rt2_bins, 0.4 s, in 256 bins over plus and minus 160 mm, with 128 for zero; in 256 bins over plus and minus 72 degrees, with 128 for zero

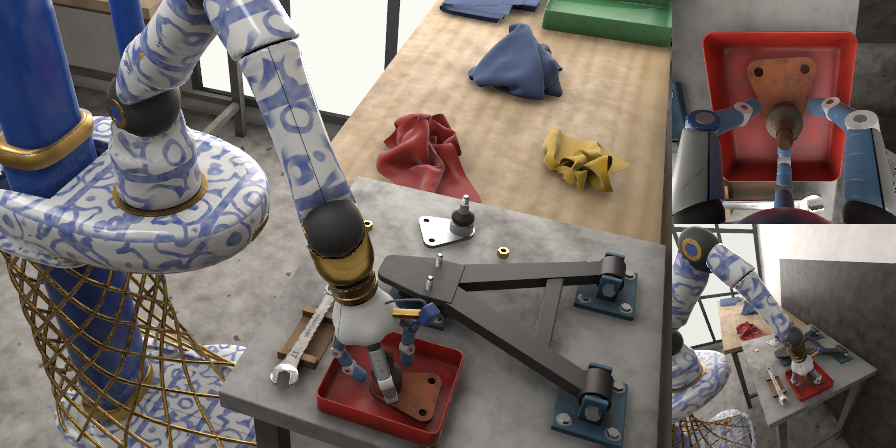R 532 -199 32, 31 0 -95, -48 -86 -16, 60, tips 0 -38 147, 33 19 146, -32 19 147. Base. Camera 692 -812 801, -28 73 -62, 93 36 0

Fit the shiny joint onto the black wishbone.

0 128 129 159 128 128 128 147 128 128 128 128 128 128 128 128 128 128 128 128
